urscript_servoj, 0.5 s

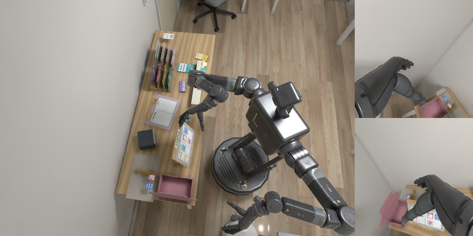R joints 83 41 -40 131 55 -108 117, 431 -131 512, 46 58 -67, 81 -59 4, 96, tips 15 -12 123, 21 106 124, 4 106 125, -13 107 122, -28 104 102. L joints 0 105 17 129 62 -52 129, 463 323 466, 62 -53 -58, -64 -77 2, 96, tips 15 12 123, 21 -106 124, 4 -106 125, -13 -107 122, -28 -104 102. Torso joints 375. Base. Camera 624 302 1705, -11 -39 -91, -92 40 -6
servoj([1.4557, 0.7199, -0.7045, 2.2908, 0.9622, -1.8771, 2.0486]) # right
rq_move(0) # right
set_thumb([0.015, -0.012, 0.123]) # right
set_index([0.021, 0.106, 0.124]) # right
set_middle([0.004, 0.106, 0.125]) # right
set_ring([-0.013, 0.107, 0.122]) # right
set_little([-0.028, 0.104, 0.102]) # right
servoj([-0.0038, 1.8309, 0.2901, 2.2446, 1.0749, -0.9118, 2.2455]) # left
rq_move(0) # left
set_thumb([0.015, 0.012, 0.123]) # left
set_index([0.021, -0.106, 0.124]) # left
set_middle([0.004, -0.106, 0.125]) # left
set_ring([-0.013, -0.107, 0.122]) # left
set_little([-0.028, -0.104, 0.102]) # left
set_torso([0.375])
set_base([0.000, 0.000, 0.0000])

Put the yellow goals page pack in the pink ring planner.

servoj([1.4588, 0.7182, -0.7038, 2.2949, 0.9641, -1.8822, 2.0527]) # right
servoj([0.0073, 1.8225, 0.2859, 2.2482, 1.0767, -0.9189, 2.2390]) # left
set_base([0.079, -0.063, 0.1068])
